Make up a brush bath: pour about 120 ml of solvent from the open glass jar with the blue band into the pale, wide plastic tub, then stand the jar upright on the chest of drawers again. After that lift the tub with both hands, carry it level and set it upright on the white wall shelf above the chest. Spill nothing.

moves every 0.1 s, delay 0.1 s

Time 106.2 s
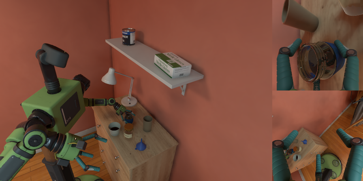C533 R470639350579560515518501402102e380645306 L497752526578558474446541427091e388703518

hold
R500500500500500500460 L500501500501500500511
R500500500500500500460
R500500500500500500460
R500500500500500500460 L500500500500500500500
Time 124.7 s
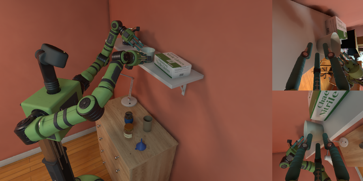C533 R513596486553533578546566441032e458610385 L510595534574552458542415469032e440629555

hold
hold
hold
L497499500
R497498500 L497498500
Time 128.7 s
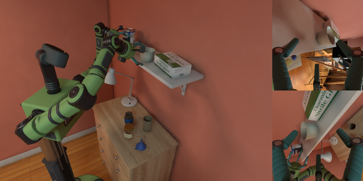C533 R508589476558551564532557425102e451598386 L490591534588538471534408482102e433638558

hold
hold
hold
hold
hold
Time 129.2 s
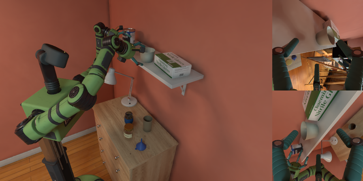C533 R508589476558551564532557425102e451598386 L490591534588538471534408482102e433638558

done
